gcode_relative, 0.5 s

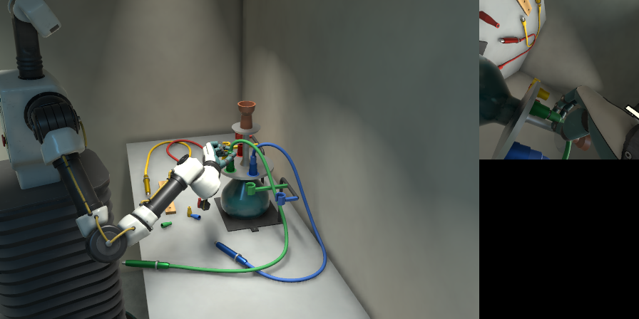R 537 -174 254, 97 25 -2, -25 96 15, 10, tips 14 33 124, 24 59 126, 5 58 125, -10 43 56, -22 42 51. Base. Camera -134 -1400 922, 45 78 -44, 87 -50 1

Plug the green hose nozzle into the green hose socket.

G91 G1 X-0.4 Y-4.1 Z-20.8 A0.0 B0.0 C0.0 S0.4
M100 (thumb) 0.0 0.1 -1.0
M100 (index) -1.0 -0.7 -0.7
M100 (middle) -0.5 -0.9 -0.1
